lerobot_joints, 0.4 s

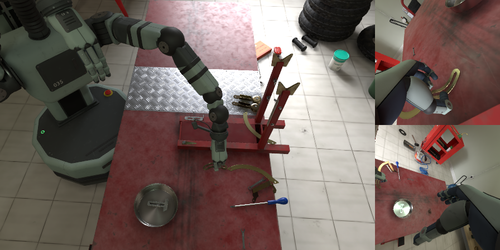R joints 170 -17 37 50 65 -72 -26, 448 12 535, 0 0 -100, 100 0 0, 81, tips 13 -10 103, 18 89 104, 3 90 105, -11 90 102. L joints 107 19 4 61 -22 -22 -43, 647 249 19, -1 0 -100, -80 60 1, 19, tips 14 -17 90, 14 -61 92, 5 -37 62, -8 -34 55. Torso joints 291. Camera 919 -132 945, -42 37 -83, 67 74 0
{"right_j1.pos": 169.8, "right_j2.pos": -17.4, "right_j3.pos": 37.0, "right_j4.pos": 50.4, "right_j5.pos": 64.7, "right_j6.pos": -71.9, "right_j7.pos": -26.1, "right_grip.pos": 100, "right_thumb_x.pos": 12.5, "right_thumb_y.pos": -10.3, "right_thumb_z.pos": 103.3, "right_index_x.pos": 17.8, "right_index_y.pos": 89.0, "right_index_z.pos": 104.3, "right_middle_x.pos": 3.3, "right_middle_y.pos": 89.6, "right_middle_z.pos": 105.3, "right_ring_x.pos": -10.6, "right_ring_y.pos": 89.9, "right_ring_z.pos": 102.2, "left_j1.pos": 107.1, "left_j2.pos": 18.7, "left_j3.pos": 3.9, "left_j4.pos": 61.4, "left_j5.pos": -22.1, "left_j6.pos": -21.5, "left_j7.pos": -42.6, "left_grip.pos": 23, "left_thumb_x.pos": 14.1, "left_thumb_y.pos": -17.5, "left_thumb_z.pos": 90.4, "left_index_x.pos": 14.3, "left_index_y.pos": -61.1, "left_index_z.pos": 91.6, "left_middle_x.pos": 5.3, "left_middle_y.pos": -36.8, "left_middle_z.pos": 62.2, "left_ring_x.pos": -8.4, "left_ring_y.pos": -33.9, "left_ring_z.pos": 55.4, "t1.pos": 290.9}

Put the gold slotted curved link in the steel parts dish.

{"right_j1.pos": 169.7, "right_j2.pos": -17.4, "right_j3.pos": 36.9, "right_j4.pos": 50.4, "right_j5.pos": 64.6, "right_j6.pos": -71.9, "right_j7.pos": -26.1, "right_grip.pos": 100, "right_thumb_x.pos": 12.5, "right_thumb_y.pos": -10.3, "right_thumb_z.pos": 103.3, "right_index_x.pos": 17.8, "right_index_y.pos": 89.0, "right_index_z.pos": 104.3, "right_middle_x.pos": 3.3, "right_middle_y.pos": 89.6, "right_middle_z.pos": 105.3, "right_ring_x.pos": -10.6, "right_ring_y.pos": 89.9, "right_ring_z.pos": 102.2, "left_j1.pos": 106.3, "left_j2.pos": 18.6, "left_j3.pos": 4.0, "left_j4.pos": 60.5, "left_j5.pos": -22.4, "left_j6.pos": -21.6, "left_j7.pos": -42.9, "left_grip.pos": 24, "left_thumb_x.pos": 14.1, "left_thumb_y.pos": -17.3, "left_thumb_z.pos": 90.4, "left_index_x.pos": 14.3, "left_index_y.pos": -61.1, "left_index_z.pos": 91.6, "left_middle_x.pos": 5.4, "left_middle_y.pos": -36.9, "left_middle_z.pos": 61.6, "left_ring_x.pos": -8.3, "left_ring_y.pos": -33.9, "left_ring_z.pos": 55.5, "t1.pos": 290.9}
